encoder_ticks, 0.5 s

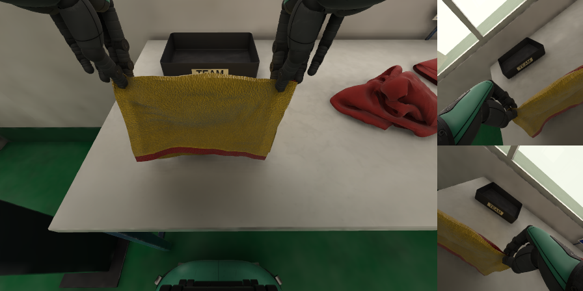R joints -18 130 70 131 -84 76 -100, 432 -91 1010, -1 5 -100, 100 0 -1, 2, tips 16 35 125, 21 53 126, 6 52 126, -12 48 122, -28 49 109. L joints 118 60 -66 133 84 -98 72, 435 142 1012, 0 -5 -100, -100 0 0, 0, tips 16 -37 124, 22 -51 126, 5 -51 125, -12 -47 122, -28 -49 109. Torso joints 131. Base. Head 0 38. Camera 204 0 1153, 58 0 -81, 0 -100 0
1838,3528,2849,3540,1094,2912,915,2,16,35,125,21,53,126,6,52,126,-12,48,122,-28,49,109,3396,2734,1297,3566,2999,938,2870,0,16,-37,124,22,-51,126,5,-51,125,-12,-47,122,-28,-49,109,131,0,0,2048,2048,2480

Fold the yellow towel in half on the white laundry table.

1838,3528,2849,3540,1094,2912,914,0,19,73,106,19,32,116,5,42,121,-12,48,122,-28,49,109,3396,2734,1297,3566,2999,937,2869,0,19,-73,106,19,-31,116,5,-42,120,-12,-47,122,-28,-50,109,131,0,0,2048,2047,2480
